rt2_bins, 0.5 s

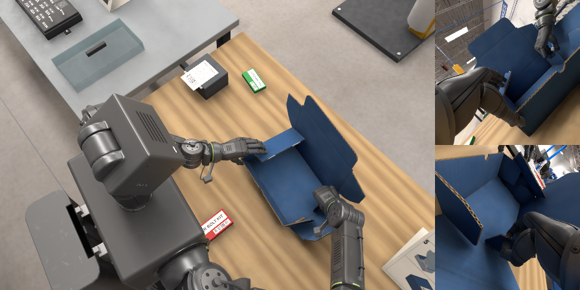R 506 -118 846, 18 -3 -98, 14 99 0, 0, tips 14 30 90, 17 41 90, 6 38 52, -9 36 47, -18 35 42. L 400 107 890, 58 -22 -78, -73 27 -62, 78, tips 12 5 104, 16 -88 104, 3 -83 105, -10 -83 102, -23 -77 91. Base. Camera 84 -303 2034, 19 40 -90, 86 -51 -4

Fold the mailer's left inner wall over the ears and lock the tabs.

0 128 128 128 128 128 128 255 128 128 128 128 128 128 128 128 128 128 128 128 128 128 128 134 120 125 123 115 125 37 128 127 128 128 128 128 128 130 128 128 132 128 128 128 128 128 128 128
